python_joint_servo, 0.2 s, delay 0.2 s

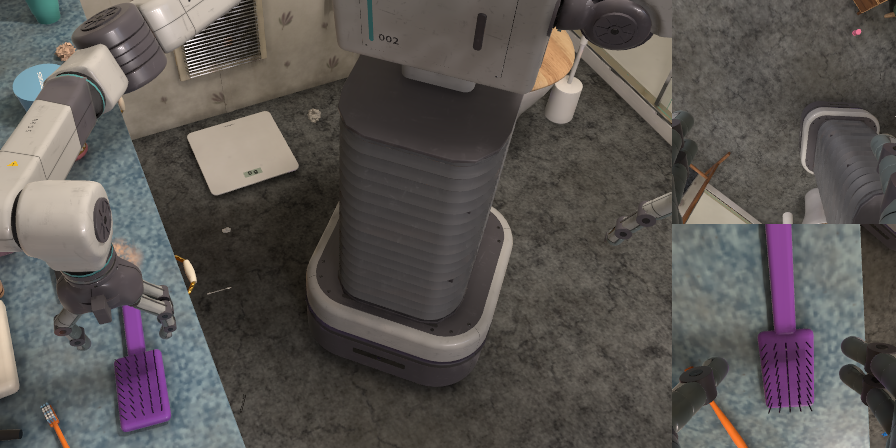R joints 94 26 -61 52 -112 104 74, 733 -222 83, -1 0 -100, -60 80 0, 84, tips 0 -51 145, 12 50 147, -12 50 147. L joints 4 122 19 101 -58 91 -71, 491 386 246, 0 0 -100, 0 -100 0, 126, tips 0 75 145, 12 -74 147, -12 -74 147. Torso joints 165. Camera 1041 181 868, -57 -21 -79, -36 93 1
right.servo_j([1.645, 0.462, -1.068, 0.909, -1.959, 1.819, 1.293])
right.gripper.move(0.084)
right.move_thumb(0.000, -0.051, 0.145)
right.move_index(0.012, 0.050, 0.147)
right.move_middle(-0.012, 0.050, 0.147)
left.servo_j([0.074, 2.128, 0.326, 1.757, -1.008, 1.589, -1.242])
left.gripper.move(0.126)
left.move_thumb(0.000, 0.075, 0.145)
left.move_index(0.012, -0.074, 0.147)
left.move_middle(-0.012, -0.074, 0.147)
torso.move(0.165)

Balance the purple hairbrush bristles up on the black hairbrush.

right.servo_j([1.647, 0.399, -1.076, 0.810, -1.979, 1.773, 1.255])
left.servo_j([0.076, 2.126, 0.325, 1.758, -1.008, 1.590, -1.242])
